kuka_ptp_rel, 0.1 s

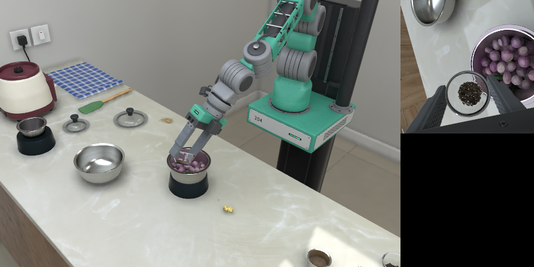R joints -13 -7 45 81 22 28 94, 640 16 1012, 55 -21 -81, -82 5 -57, 64. Torso joints 525. Camera 1229 637 1655, -60 -57 -56, -70 71 3

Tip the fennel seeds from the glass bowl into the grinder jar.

PTP_REL {A1 1.19, A2 -1.22, A3 0.63, A4 0.91, A5 -2.41, A6 -1.01, A7 4.93}
GRIP(60.0)
